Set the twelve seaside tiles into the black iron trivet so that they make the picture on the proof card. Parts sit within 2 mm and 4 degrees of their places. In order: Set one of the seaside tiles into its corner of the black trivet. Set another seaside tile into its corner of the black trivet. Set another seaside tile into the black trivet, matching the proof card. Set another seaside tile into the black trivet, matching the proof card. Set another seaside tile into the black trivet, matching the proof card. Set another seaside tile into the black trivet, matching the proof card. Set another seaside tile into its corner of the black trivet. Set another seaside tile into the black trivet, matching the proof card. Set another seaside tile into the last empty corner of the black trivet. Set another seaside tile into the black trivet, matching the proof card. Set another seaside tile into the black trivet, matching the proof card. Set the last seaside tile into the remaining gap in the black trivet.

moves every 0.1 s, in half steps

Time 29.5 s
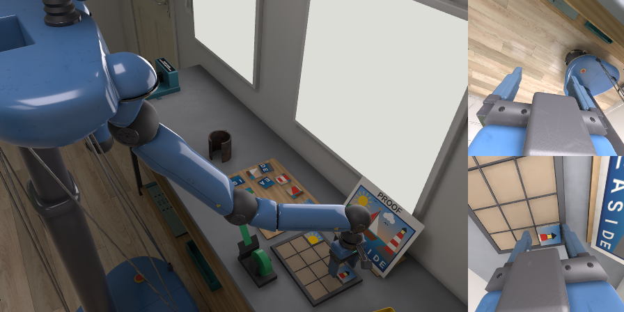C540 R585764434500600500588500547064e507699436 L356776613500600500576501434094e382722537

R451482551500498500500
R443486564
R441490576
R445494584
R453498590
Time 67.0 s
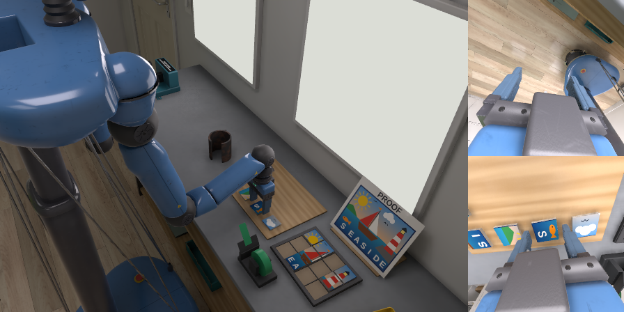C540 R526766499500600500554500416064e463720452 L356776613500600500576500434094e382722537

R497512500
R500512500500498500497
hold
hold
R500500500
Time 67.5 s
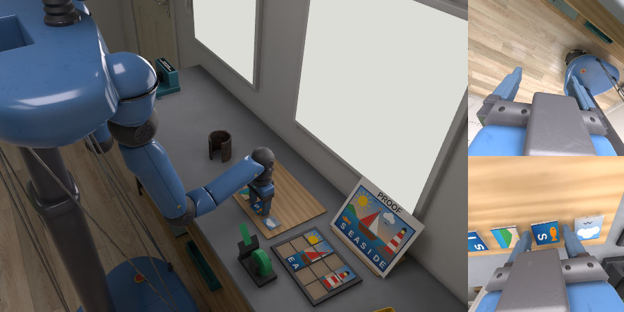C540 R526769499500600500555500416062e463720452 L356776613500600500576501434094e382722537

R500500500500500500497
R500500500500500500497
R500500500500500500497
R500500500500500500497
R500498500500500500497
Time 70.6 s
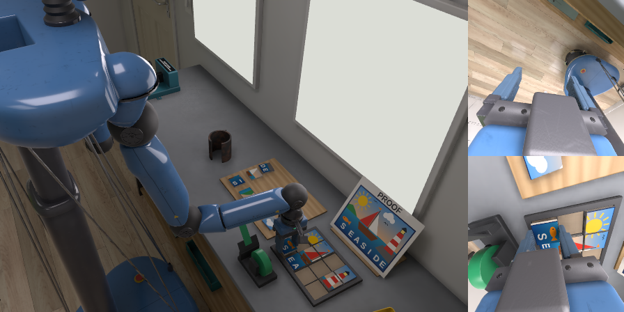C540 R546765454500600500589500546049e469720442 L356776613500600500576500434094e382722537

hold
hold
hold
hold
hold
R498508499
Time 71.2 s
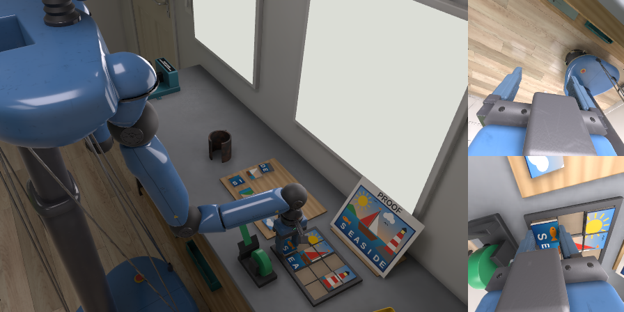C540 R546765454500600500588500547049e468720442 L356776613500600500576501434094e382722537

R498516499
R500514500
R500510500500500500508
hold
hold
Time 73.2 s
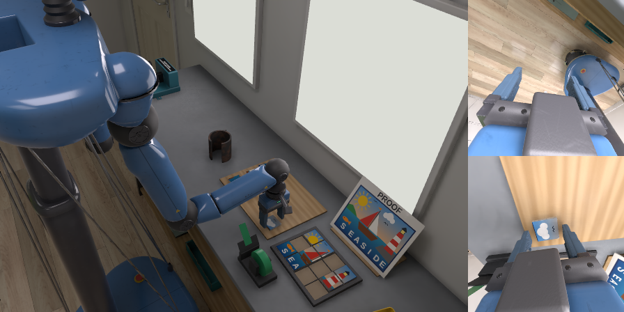C540 R536766482500600500584500555064e465720448 L356776613500600500576501434094e382722537

R500500500
R500500500
hold
R500500500
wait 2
R500504500
R500510500
R500512500
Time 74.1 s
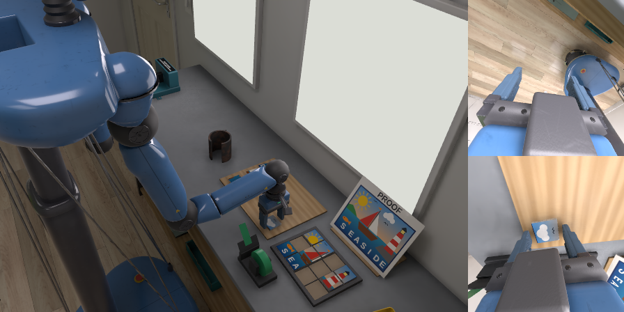C540 R536767482500600500584500555064e465720448 L356776613500600500576500434094e382722537

R500512500500500500497
hold
hold
R500500500500500500497
hold
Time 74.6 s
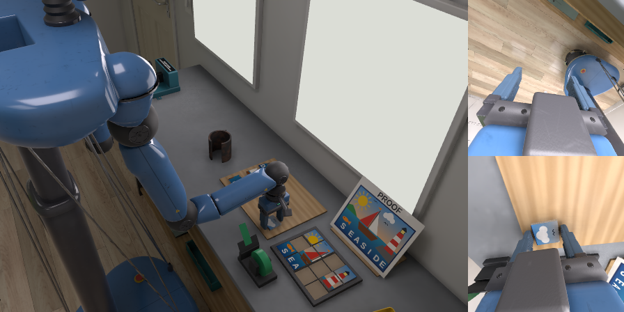C540 R536769482500600500584500555058e465720448 L356776613500600500576500434094e382722537

R500500500500500500497
hold
R500498500500500500497
hold
R500500500500500500497
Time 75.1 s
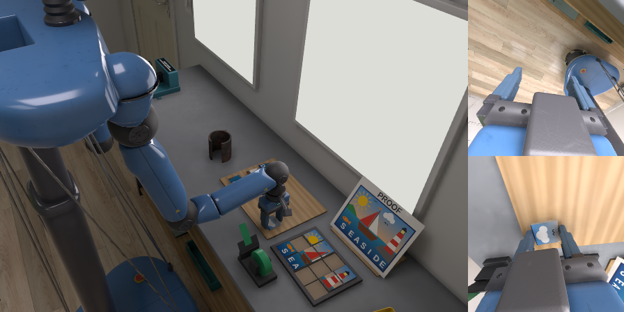C540 R536769482500600500584500555050e465720448 L356776613500600500576500434094e382722537

hold
R500500500500500500497
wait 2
R500498500
R500490500500500500497
R500480500
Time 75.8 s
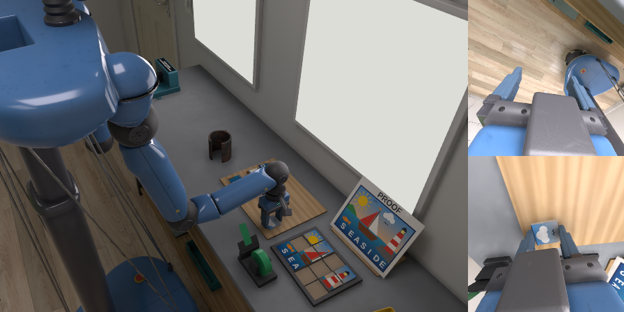C540 R536768482499600500584501555049e465720448 L356776613500600500576501434094e382722537

R501472498501506498500
R505472494500516500500
R511476489500528500500
R518480486500540500500
R525488481500552500500
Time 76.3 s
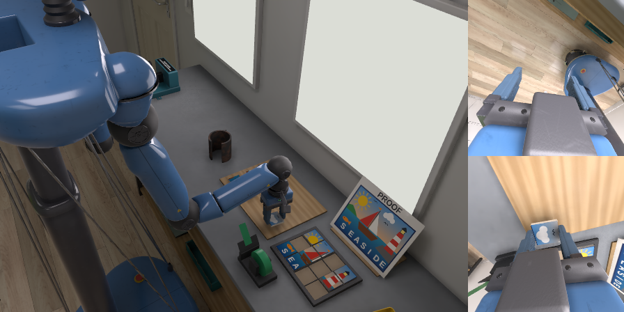C540 R538761480500600500593500536049e467720448 L356776613500600500576500434094e382722537

R530494475500560500500
R532496472500564500500
R533498470500564500500
R533500470500564500500
R535498471500564500500
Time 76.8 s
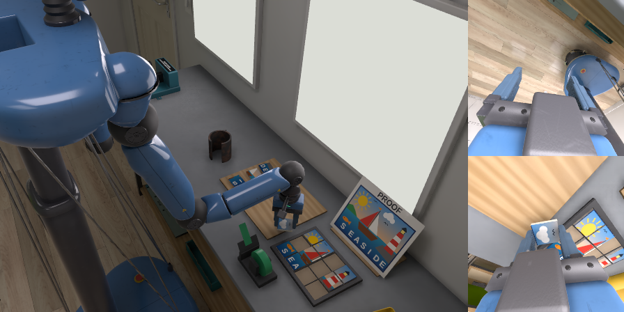C540 R547760473500600500597500478049e473718448 L356776613500600500576500434094e382722537

R536498470500564500500
R536500470498562499500
R533500470498562499500
R533498470500564500500
R535498471500564500500
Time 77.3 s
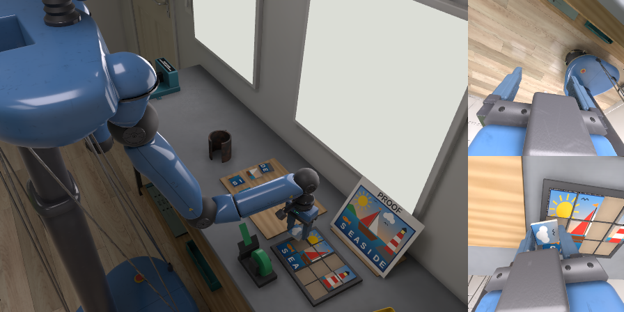C540 R557760464500600500567500426049e480715447 L356776613500600500576500434094e382722537

R535498471500564500500
R535500471500564500500
R533500470500564500500
R533498470500562500500
R535498471500564500500
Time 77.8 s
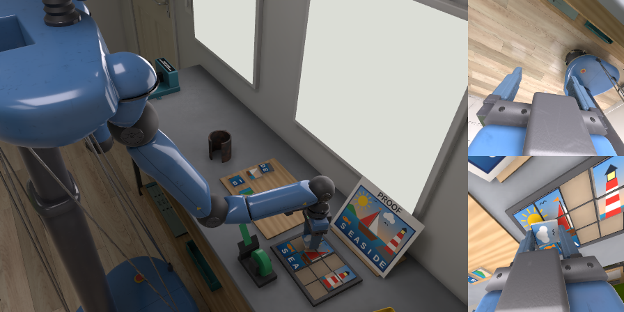C540 R566760456500600500513500401049e488712445 L356776613500600500576500434094e382722537

R535500471500564500500
R533498470498564499500
R533498470498562499500
R533500470500564500500
R534502473501564498500
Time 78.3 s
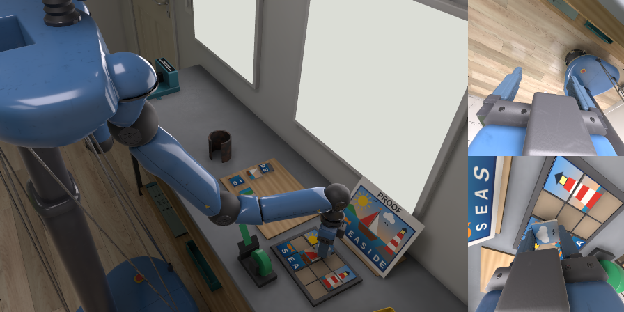C540 R576761448499600500453500412049e497707443 L356776613500600500576500434094e382722537

R530504475501562498500
R523510480500558500500
R521512483498552499500
R514512488498540499500
R508512493500528500500
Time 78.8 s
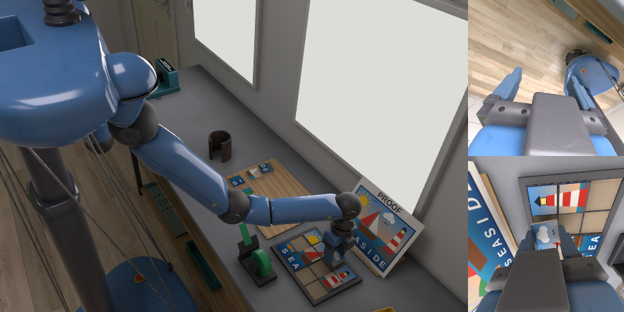C540 R582763443500600500416500446049e502703441 L356776613500600500576501434094e382722537

R502508497500516500500
R501502498500508500500
hold
R500500500
hold
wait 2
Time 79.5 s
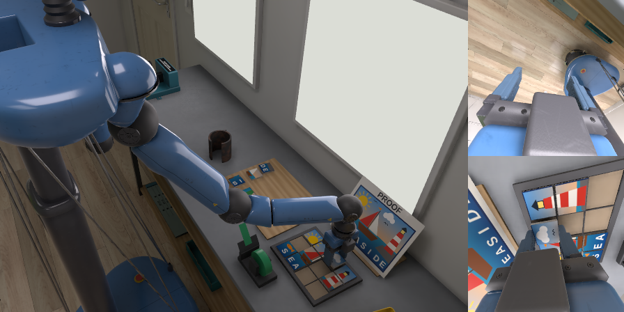C540 R583765442500600500412500453049e503702440 L356776613500600500576501434094e382722537

R500508500
R500516500
R500514500
R500510500500500500508
hold
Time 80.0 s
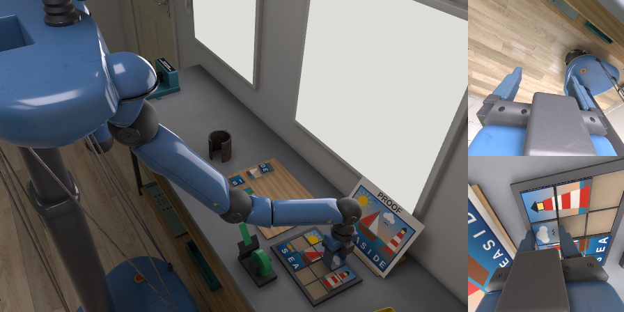C540 R583768442500600500412500453049e503702440 L356776613500600500576501434094e382722537

hold
hold
R499498502500500500507
R495492506500496500500
R489484514500492500500
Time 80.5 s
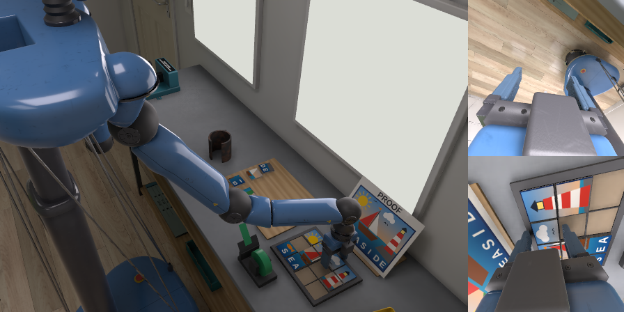C540 R582767443500600500412500452064e503702441 L356776613500600500576501434094e382722537

R480478530500486500500
R470478545500480500500
R461482563500474500500
R455486579500468500500
R453490590500466500500
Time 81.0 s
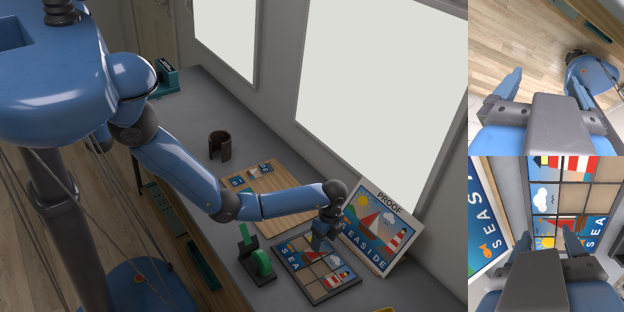C540 R574762457500600500425500434064e495708446 L356776613500600500576501434094e382722537

R454494593502468501500
R454498596502468501500
R454500596500466500500
R456498597500466500500
R457500598502468501500
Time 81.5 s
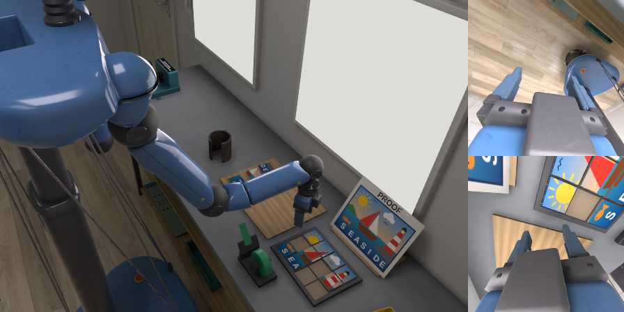C540 R561761484501600500449500414064e487711455 L356776613500600500576501434094e382722537

R457500598502468501500
R458500597500466500500
R460500598500466500500
R461500599502468501500
R461498599502468501500
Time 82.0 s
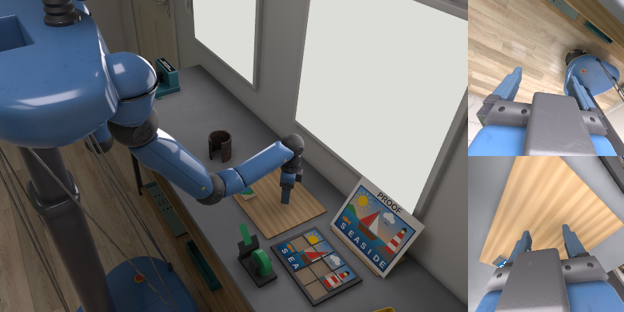C540 R550762511500600500478500402064e484710466 L356776613500600500576501434094e382722537

R461498599500468500500
R463498600500468500500
R464500599502466501500
R468502594502466501500
R471506586500468500500
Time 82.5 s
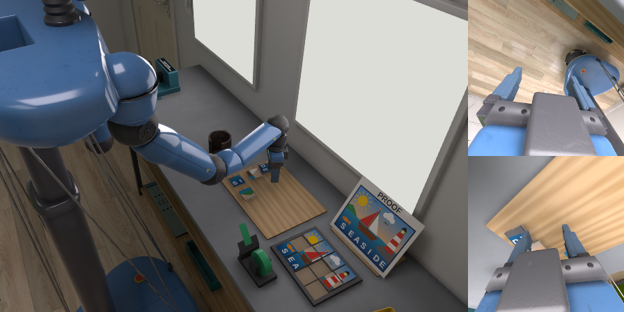C540 R540762538500600500510500401064e485703480 L356776613500600500576501434094e382722537

R479510573501470498500
R484512556503474500500
R491514538502480501500
R493512525500486500500
R497508513500492500500
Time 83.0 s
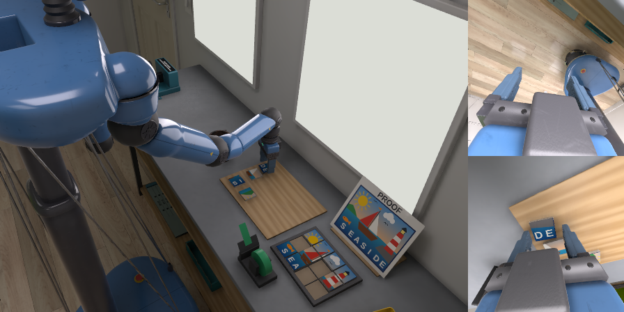C540 R536765552500600500532500405064e487694491 L356776613500600500576501434094e382722537

R501504506500496500500
hold
hold
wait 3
R497500500
R497502500
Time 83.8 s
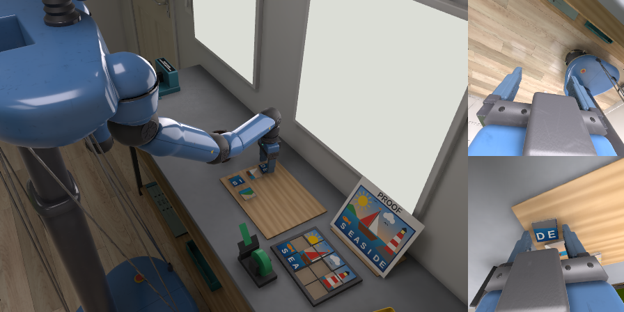C540 R536766553500600500534500406064e487693491 L356776613500600500576500434094e382722537

R498506499
R500508500
R500510500
R500510500
R500508500
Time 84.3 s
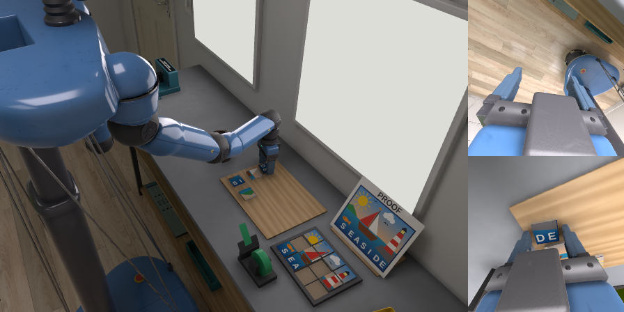C540 R535768553500600499534500406064e487693492 L356776613500600500576500434094e382722537

hold
hold
R500498500501500498497
hold
hold
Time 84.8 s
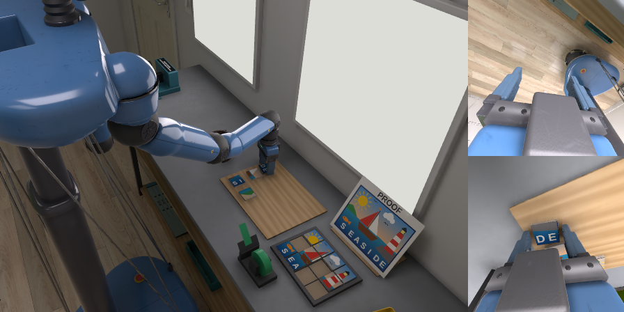C540 R536769553501600500534500406064e487693492 L356776613500600500576500434094e382722537

hold
R500500500500500500497
R500500500500500500497
hold
R498498499500500500497
